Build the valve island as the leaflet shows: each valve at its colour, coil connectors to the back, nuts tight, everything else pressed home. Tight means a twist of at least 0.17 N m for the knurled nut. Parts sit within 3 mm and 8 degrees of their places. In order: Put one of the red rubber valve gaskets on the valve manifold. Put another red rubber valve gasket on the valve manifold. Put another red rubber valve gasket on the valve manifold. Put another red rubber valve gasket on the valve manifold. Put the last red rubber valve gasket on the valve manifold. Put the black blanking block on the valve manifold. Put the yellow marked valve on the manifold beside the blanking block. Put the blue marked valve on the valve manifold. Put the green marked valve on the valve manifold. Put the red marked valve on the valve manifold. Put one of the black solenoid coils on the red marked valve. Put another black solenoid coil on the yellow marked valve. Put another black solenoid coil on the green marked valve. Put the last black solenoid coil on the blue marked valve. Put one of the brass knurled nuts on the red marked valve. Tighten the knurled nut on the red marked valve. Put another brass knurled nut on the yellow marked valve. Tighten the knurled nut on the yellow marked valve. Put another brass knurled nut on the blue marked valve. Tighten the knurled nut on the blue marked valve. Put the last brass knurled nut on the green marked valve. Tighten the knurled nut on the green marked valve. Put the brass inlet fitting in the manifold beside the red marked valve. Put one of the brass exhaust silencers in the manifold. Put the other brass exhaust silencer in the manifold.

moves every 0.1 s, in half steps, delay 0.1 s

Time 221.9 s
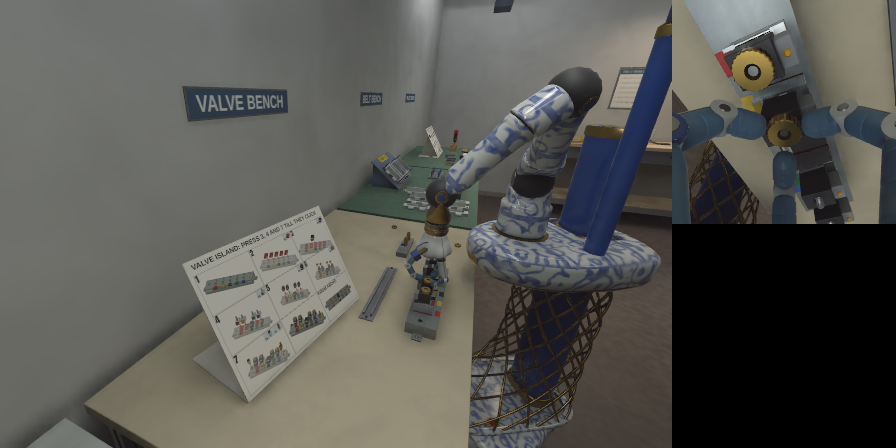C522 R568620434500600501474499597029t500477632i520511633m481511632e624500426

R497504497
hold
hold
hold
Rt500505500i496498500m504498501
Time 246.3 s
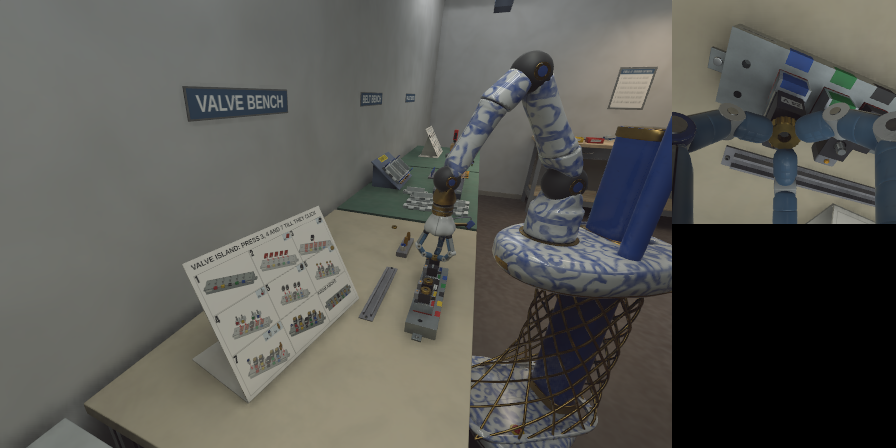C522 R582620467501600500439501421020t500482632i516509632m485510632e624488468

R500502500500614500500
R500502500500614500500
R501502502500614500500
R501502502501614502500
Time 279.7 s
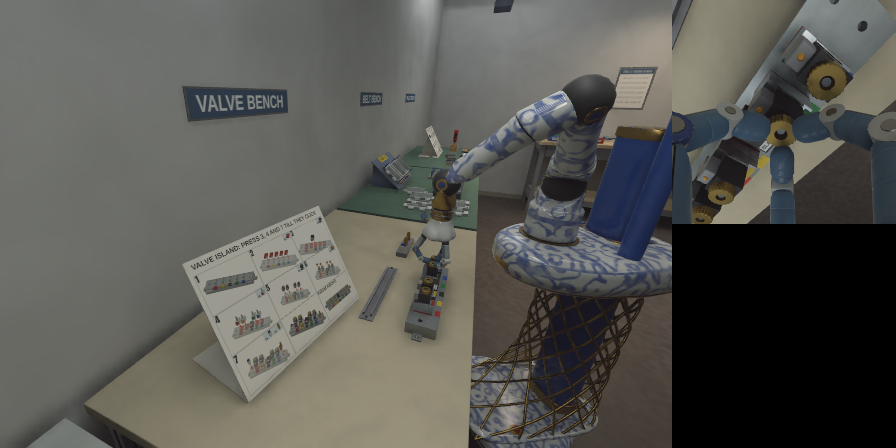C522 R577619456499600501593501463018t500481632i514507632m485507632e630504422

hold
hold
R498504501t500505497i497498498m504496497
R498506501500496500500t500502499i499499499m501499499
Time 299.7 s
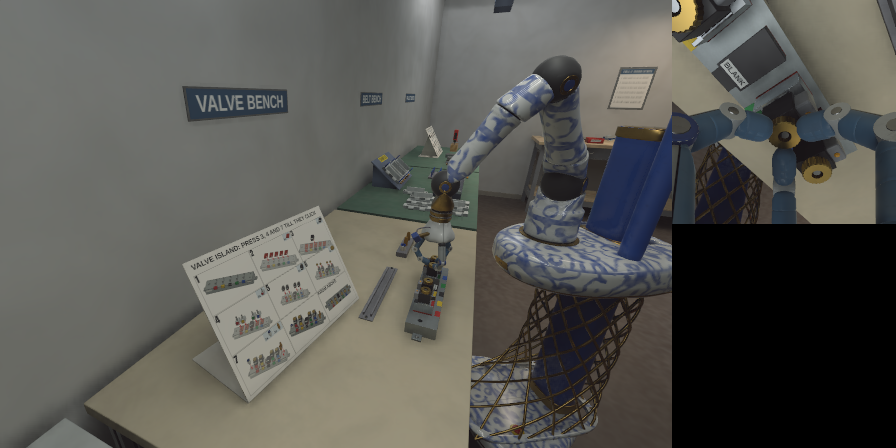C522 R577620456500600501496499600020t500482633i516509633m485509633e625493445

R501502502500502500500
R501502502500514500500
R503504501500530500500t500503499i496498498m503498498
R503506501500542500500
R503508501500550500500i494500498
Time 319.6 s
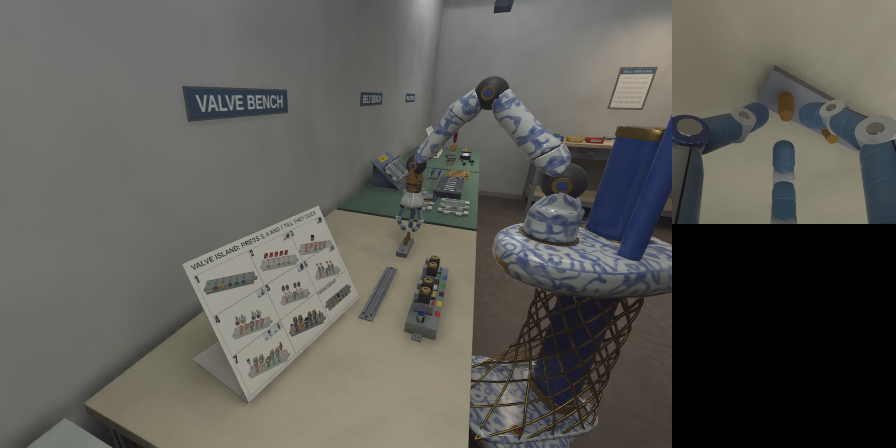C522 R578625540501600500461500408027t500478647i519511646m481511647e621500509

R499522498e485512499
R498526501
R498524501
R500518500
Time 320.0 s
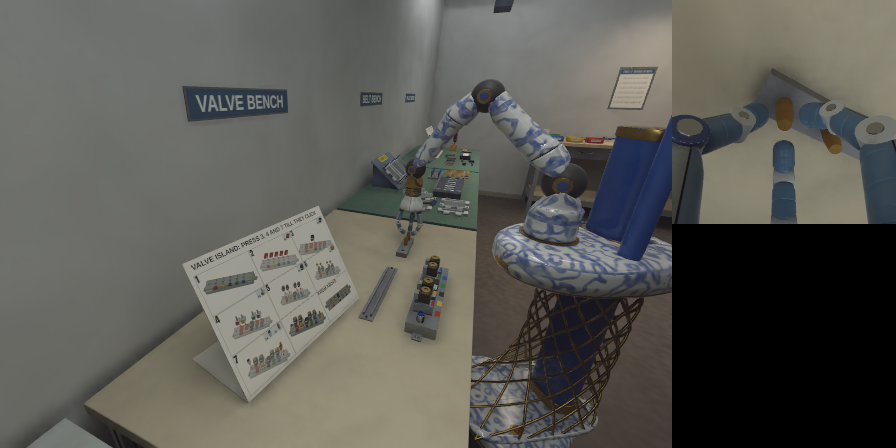C522 R578630539501600500461500408027t500478647i519511646m481511647e618503510

hold
hold
R500500500
hold
Rt500503500i498499500m502499500
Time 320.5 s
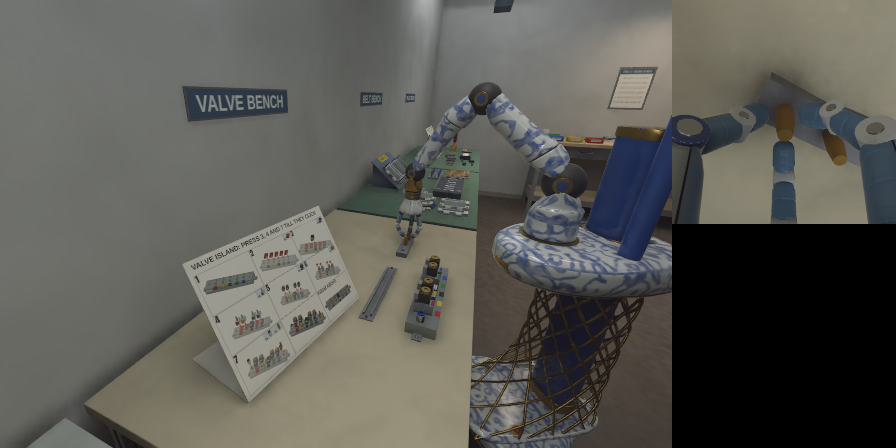C522 R578632539501600500461500408027t500478647i519511646m481511647e617504511

Rt500509500i493496500m507496500
Rt500505500i496498500m504498500
Rt500505498i494497498m506497498
Rt500503500i499499500m502499500
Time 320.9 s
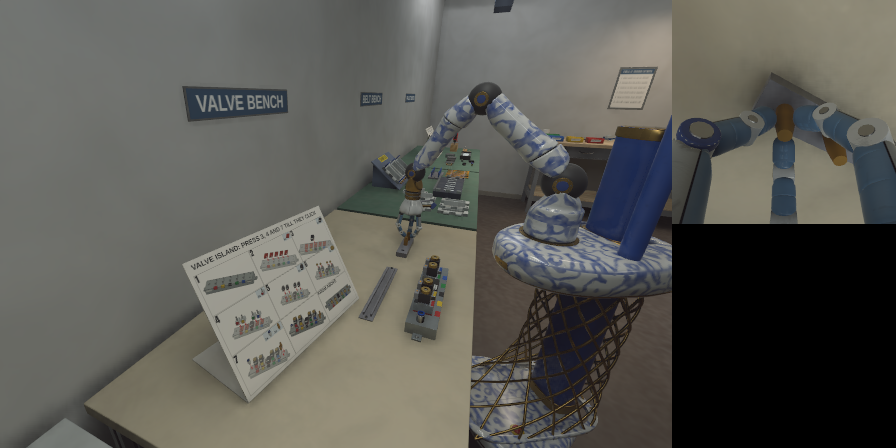C522 R578632539501600500461500408016t500485647i514508646m485508647e617504511

Rt500505500i497498500m504498500
hold
Rt500498500i499499500m504498500
Rt500503498i497498498m503498498
Rt500507497i493496496m507496496
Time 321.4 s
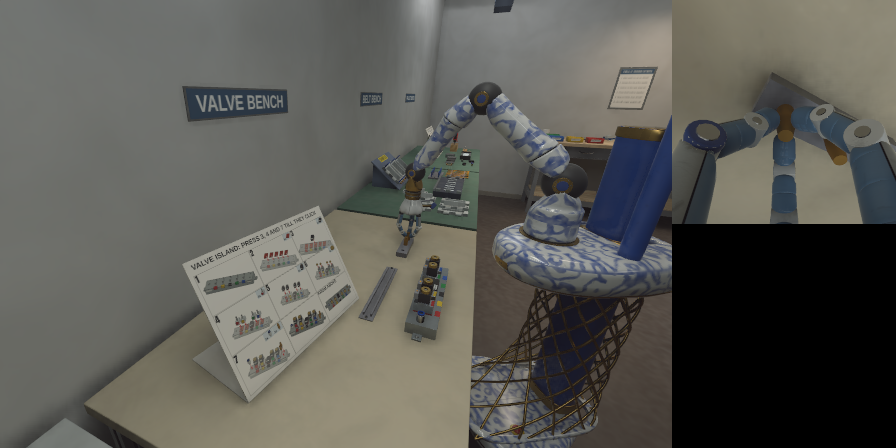C522 R578632539501600500461500408012t500486647i513507647m488507647e617504511

R500498500t500509496i491495495m508495495
R500482500t500507497i493496496m506496496
R500462496t500506497m507496496
R504448471
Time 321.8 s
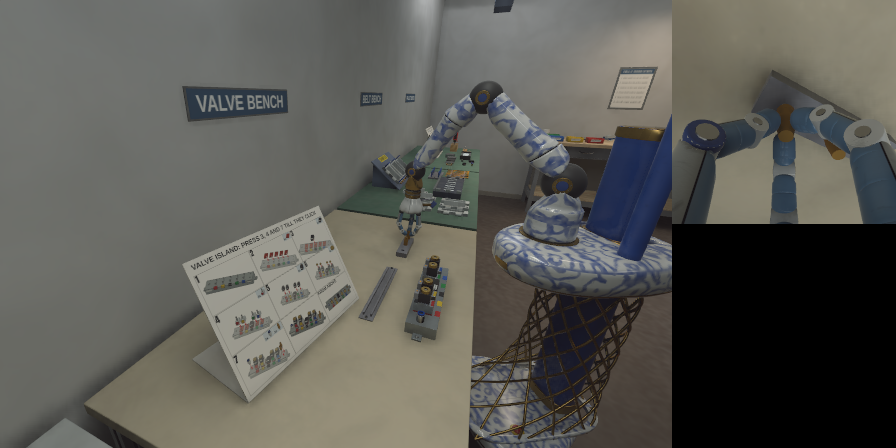C522 R577630539501600500461500408010t500488646i512507646m489507646e618503510

R506444440i493495496
R505456411i492495496m508495496
R508470390t500507496i491494495m509494495
R509484381t500508496i490494495
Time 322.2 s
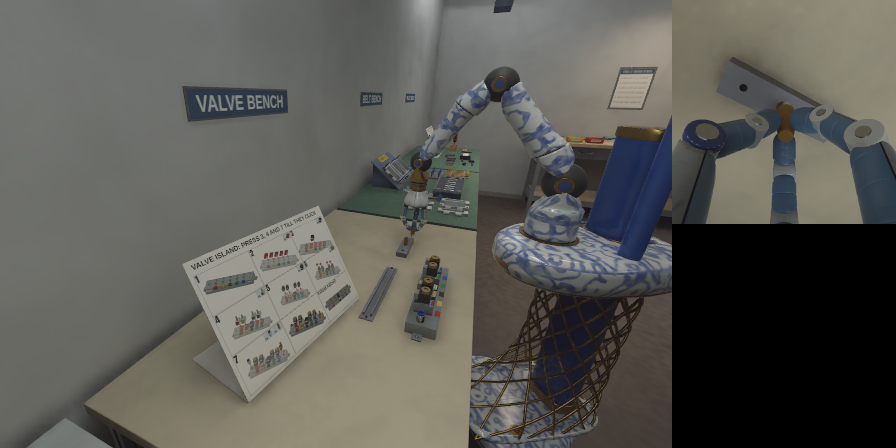C522 R579620525500600500460500408010t500488646i512507646m489507646e623494501

R509494381
R509502381m510494494
R509506381
R508508388
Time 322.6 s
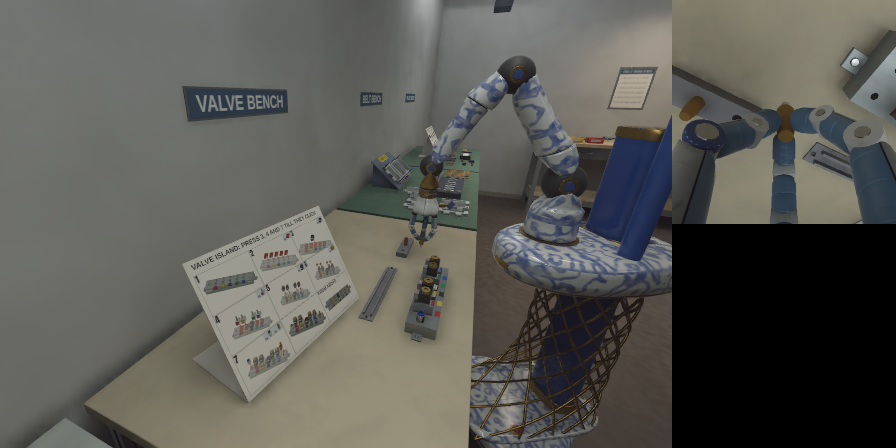C522 R581619500500600501460501408010t500488646i512507646m489506646e625489488

R507514399
R506518425
R505518449
R502512476
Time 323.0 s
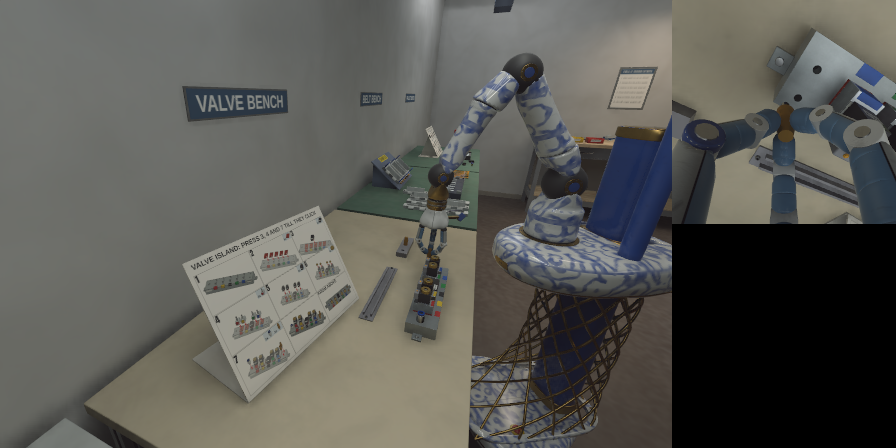C522 R582622481501600501460501408010t500488646i512507646m489506646e624488478

hold
R500500500
hold
R500500500t500510495i488492493m512493493
R500504500t500515492i482488488m518490488
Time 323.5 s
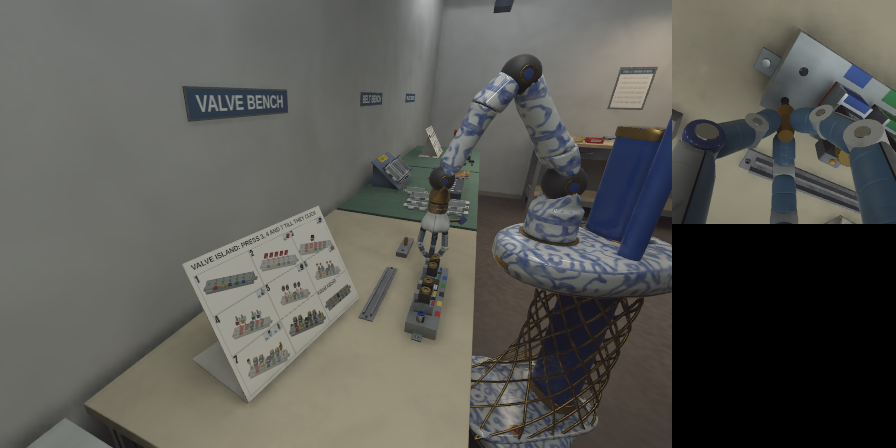C522 R583623479501600500460501408010t500488646i512507646m489506646e622489477

R500510500t500516491i481488487m519489487
R500512500
R500510500i481488487m519489487
R500512500
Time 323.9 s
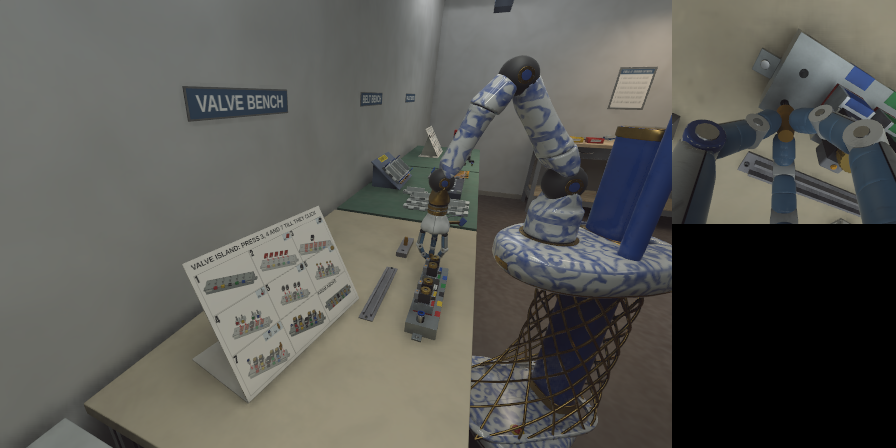C522 R583625479501600500460501408009t500489646i512507646m489506646e621490477

R500516500
R500518500
R500518500
R500516500
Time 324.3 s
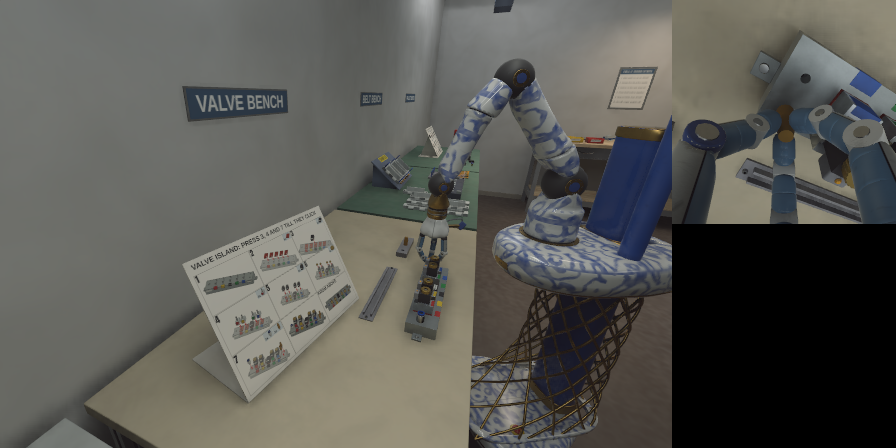C522 R583628479501600500461501408008t500489646i511507646m489506645e618492477

R500518500
R500518500
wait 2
R500512500t500508496i490494495m510494495
R500508500t500500501i499500500m501500500
R500504500t500499500i501500500m499500500
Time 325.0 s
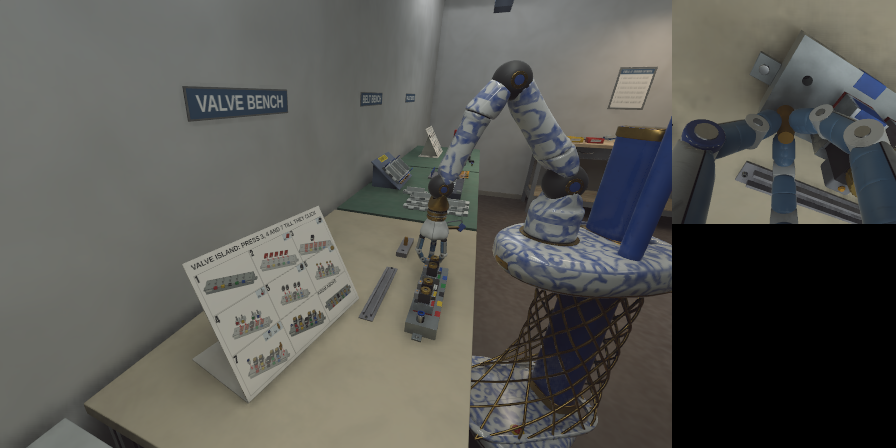C522 R583629479500600500461500408009t500489646i512507645m489506645e617493477

R502498499t500498500i501501500m499501500
R502480499t500498499i501501500m498501500
R505462507t500498499i502501499
R517458541t500493500i505503500m495503500
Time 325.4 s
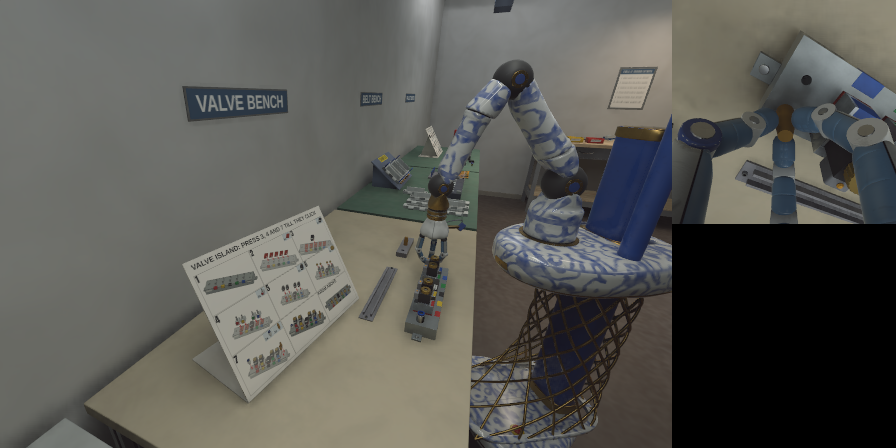C522 R583627479501600500461501408013t500486646i513508646m487507646e619491477

R527466579t500493501i505503501m495503501
R525478608m495503501
R513488621e515500552
R490496623t500499500
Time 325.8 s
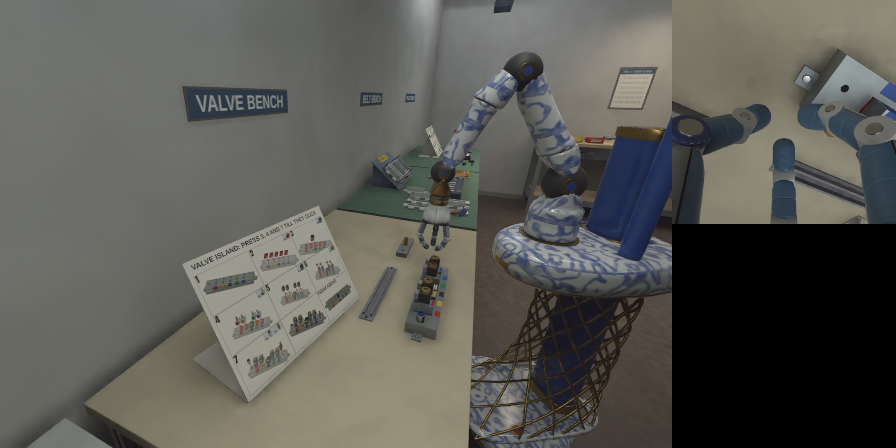C522 R587620493500600500461500408025t500479646i518510646m483510646e627487485

R468504621t500499500
R450512606
R440516591
R446522563
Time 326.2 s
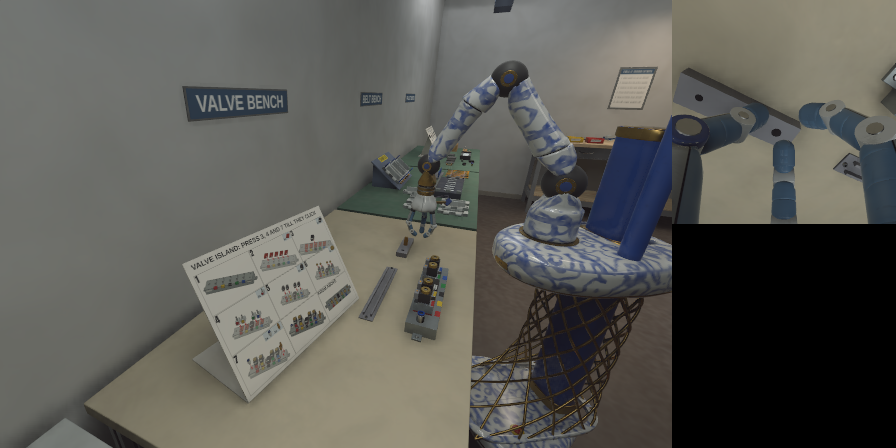C522 R581621518501600499461499408027t500478646i518511646m481511646e624492497

R461524538
R480516516
R493506505
hold
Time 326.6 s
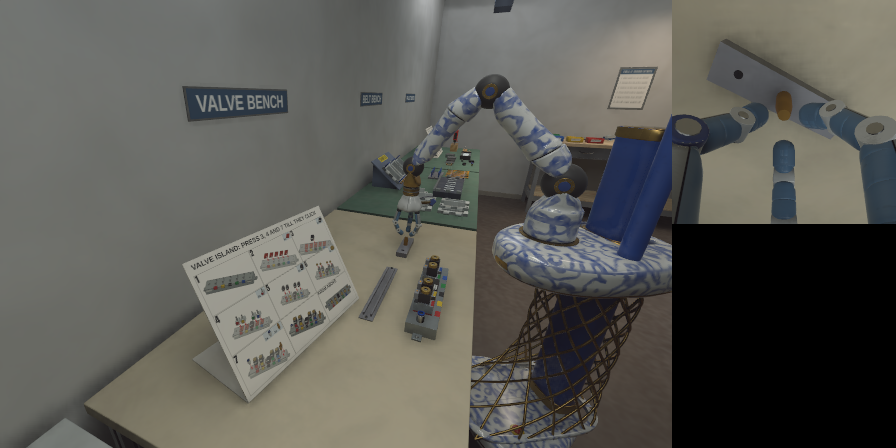C522 R573625528501600499461500408027t500478647i518511646m481511646e618499503

hold
R499506498
R501516497
R501524497500498500500
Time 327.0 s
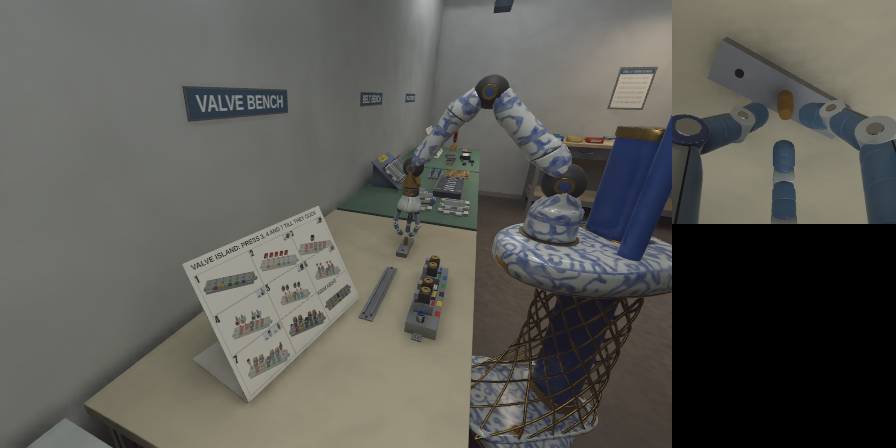C522 R573626528501600500461500408027t500478646i518511646m481511646e617499503

R500526500
R500522500
R500518500
hold
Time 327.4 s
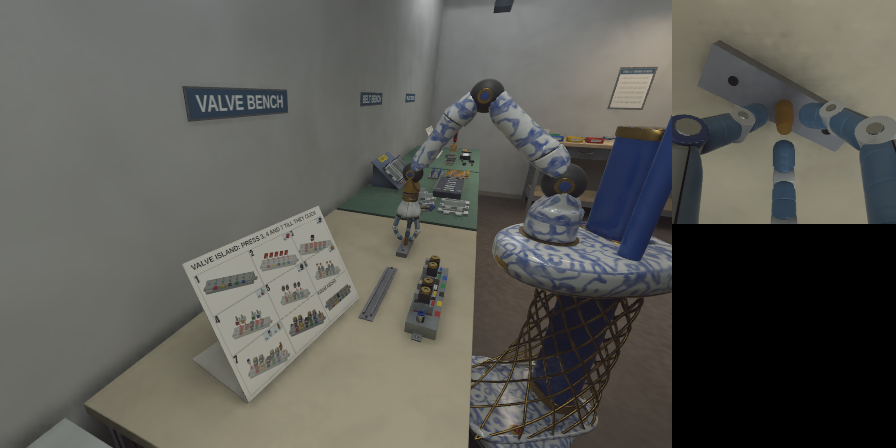C522 R573631528501600500461500408027t500478646i518511646m481511646e615502505

R500502500
hold
hold
Rt500505500i496497500m505497500
Rt500511500i491495500m509495500
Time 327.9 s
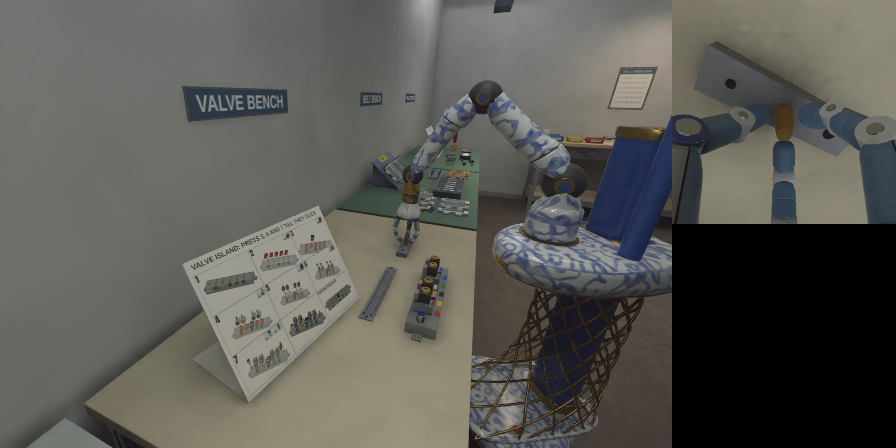C522 R573632528501600500461500408027t500478646i518511646m481511646e614503505

Rt500503499i497498499m503498499
Rt500506497i492496496m508496496
Rt500503500i497499500m503498500
Rt500503501i498499501m502499501
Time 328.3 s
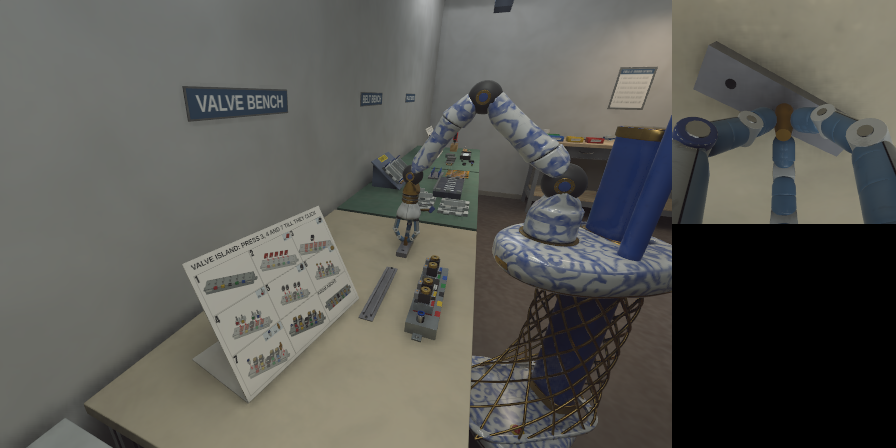C522 R573632528501600500461500408012t500485645i512507645m488507645e614503505

Rt500498500i501500500m499500500
Rt500501498i496497497m505497497
Rt500505496i492495494m509495494
hold
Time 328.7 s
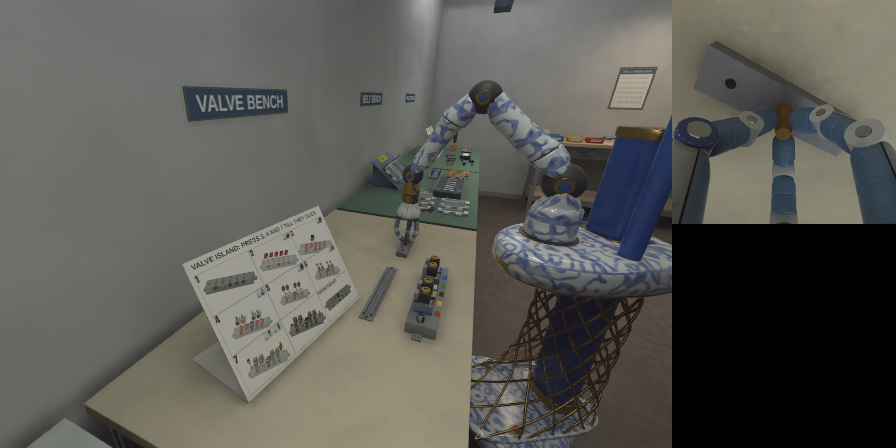C522 R573632528501600500461500408011t500485645i512506645m489506645e614503505

R500490500t500507498i492496496
R500474500
R504454488
R510438469t500506497
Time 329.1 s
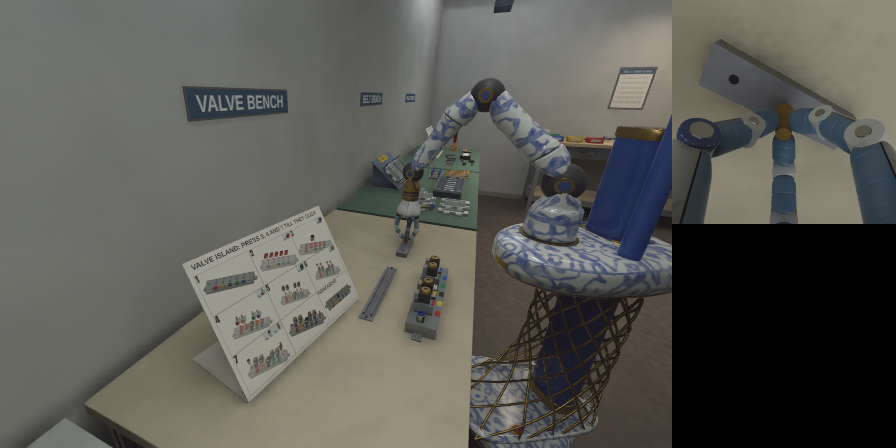C522 R573628528501600500461500408010t500487646i511506645m490506645e616502504

R519438442i492495496
R529450417
R533468400
R534482391
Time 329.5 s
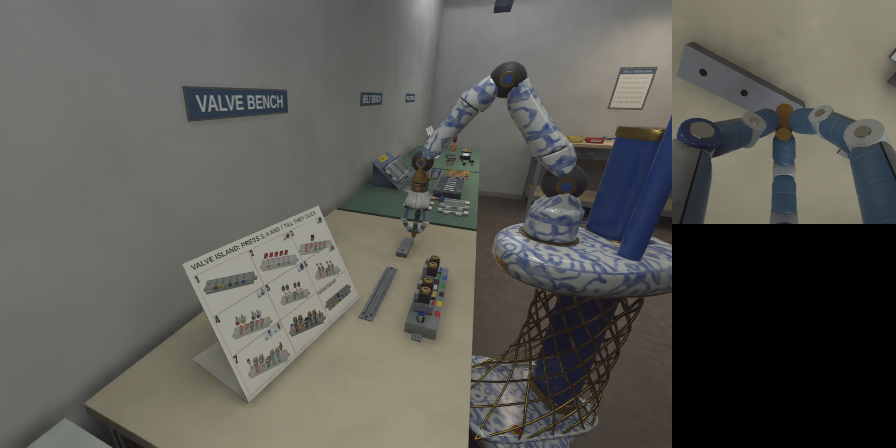C522 R577617513500600500461500408009t500487645i511506645m490506645e624491495

R535494389
R538504390
R536514395
R532522403
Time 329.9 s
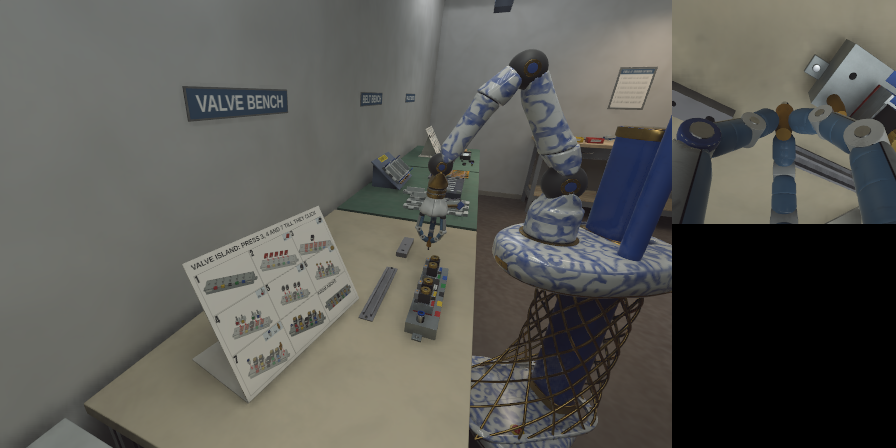C522 R585616490500600501461501408009t500487645i511506645m490506645e630485483

R525526423
R517530449
R509524473498500501500
R505512490
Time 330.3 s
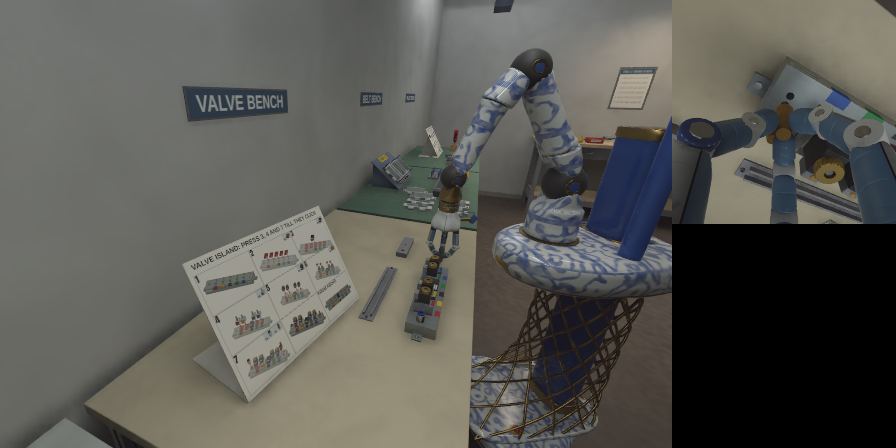C522 R590622476501600501461501408009t500487645i511506645m490506645e628486476

R501502497
hold
hold
hold
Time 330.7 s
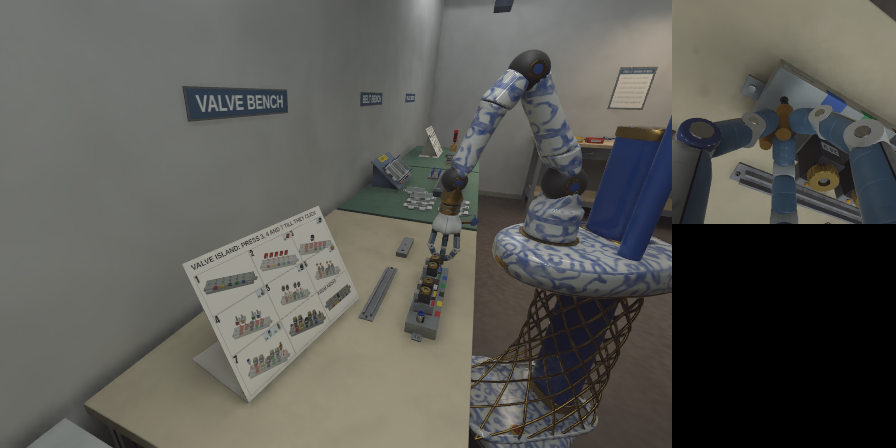C522 R590622475500600500461500408009t500487645i511506645m490506645e627487476

R498506501501500497500t500508496i489495494m509494495
R497510499505500496500t500513493i483491489m516491490
R497512499t500514492i482490488m517490489
R500510500
R501512502
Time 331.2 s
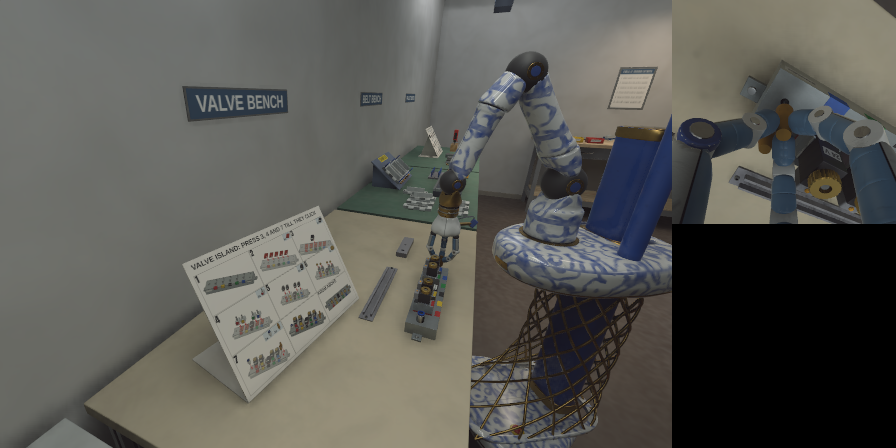C522 R590624475502600502461503408008t500488645i510506645m490506645e624488474

R500516500
R500518500
R500518500
R500516500
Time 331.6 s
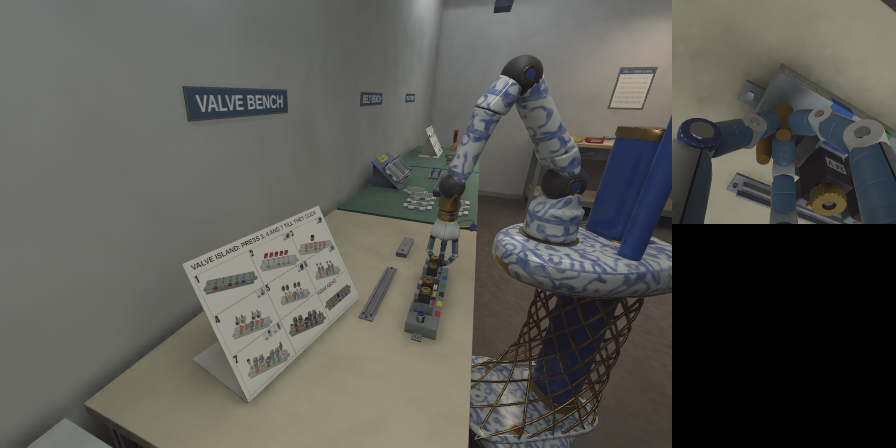C522 R590628475502600502461503408008t500488645i510506645m490506645e621490474

R500518500
R500518500
hold
hold
R500512500499500498500t500507497i491495495m509495495
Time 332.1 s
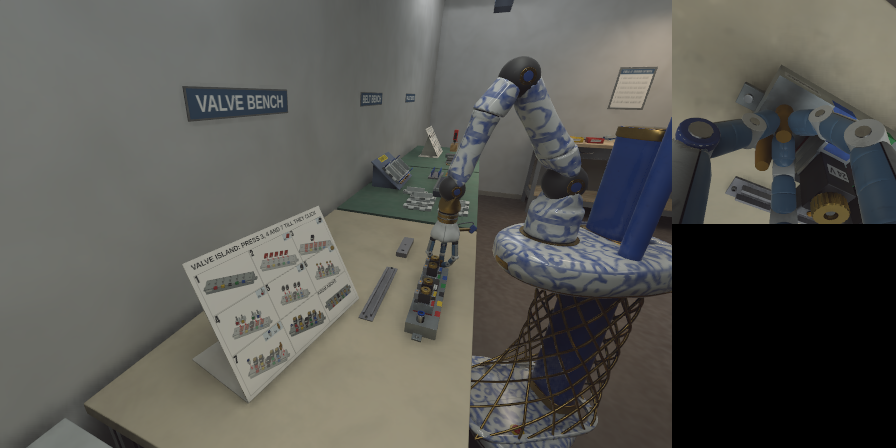C522 R590629475502600502461503408008t500488644i510506644m490505644e620491474

R500508500t500500501i499500500m501500500
R500504500t500499500i501500500m499500500
R500498500t500498500i501501500m499501500
R501484502t500498499i501501500m498501500
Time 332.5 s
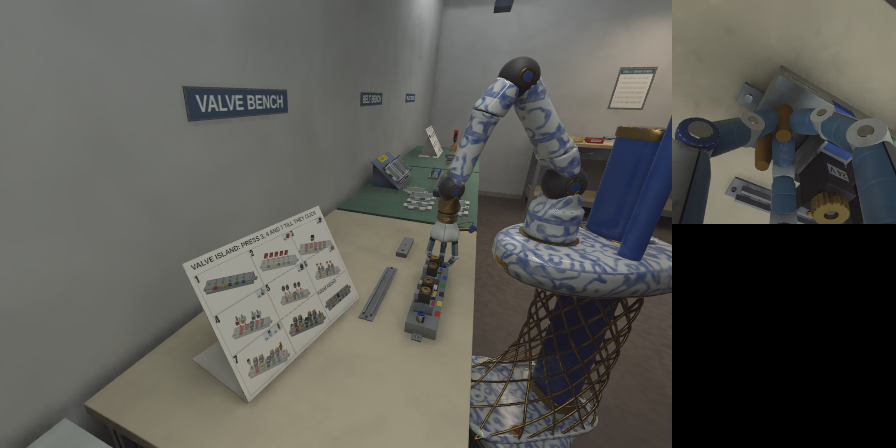C522 R590629475502600502461503408012t500486645i512507644m489506645e620491474

R501466502i501501500e530478493
R501440502
R503422501t500498501i502501501m497502501
R505406509498500501500t500497501i503501501m496502501
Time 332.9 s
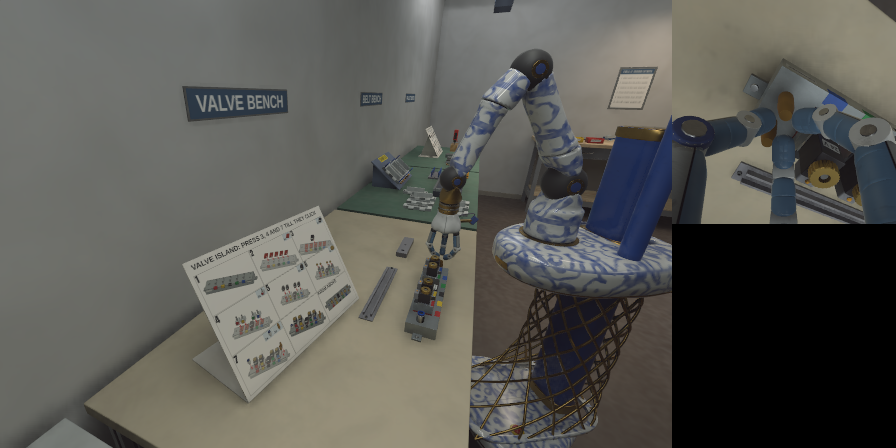C522 R590619475502600502461503408015t500484645i513508645m487507645e627486473

R509400518498500501500t500496502i504502502m496503502
R516418537498500501500
R521450550498500501500
R517486547m499501500
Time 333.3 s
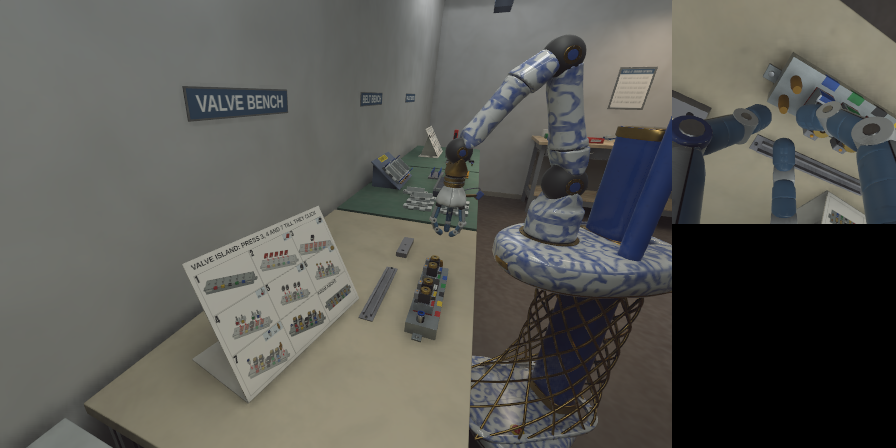C522 R593601481501600500461500408023t500480646i517510646m483510646e645478475

R512512532t500499500
R506514517
hold
hold
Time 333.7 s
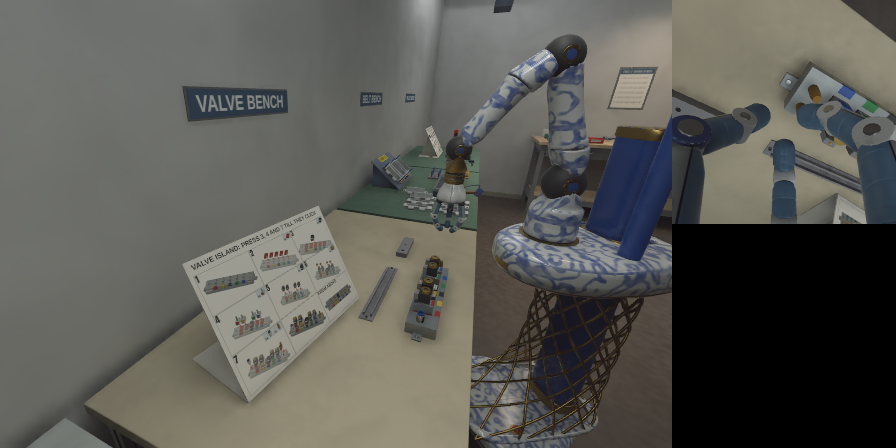C522 R595602487501600500461500408024t500479646i517510646m483510646e647478477

R500500500
hold
hold
hold
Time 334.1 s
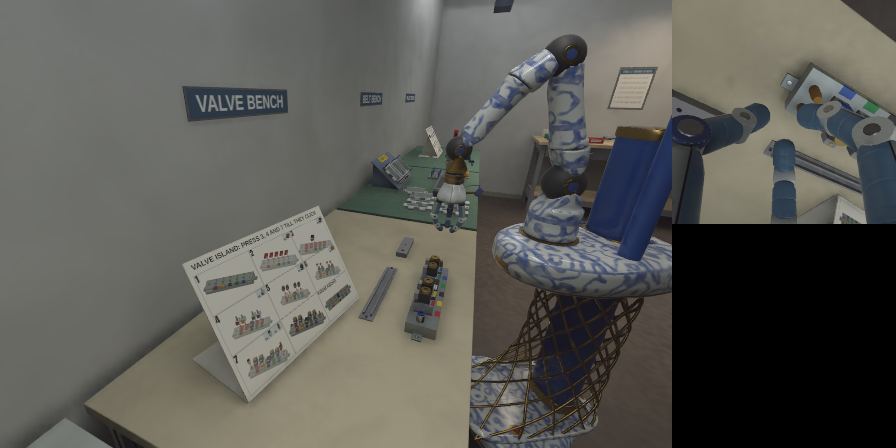C522 R595602487501600500461500408025t500479646i517510646m483510646e647478477

hold
hold
hold
hold
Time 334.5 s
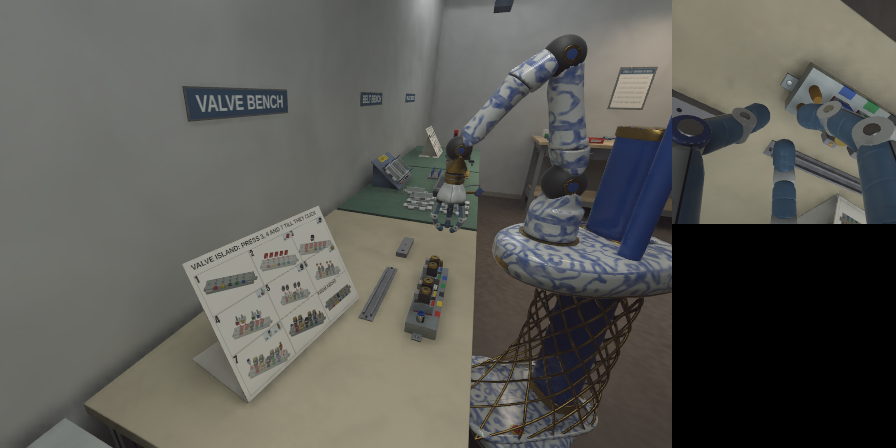C522 R595602487501600500461500408025t500479646i517510646m483510646e647478477

done
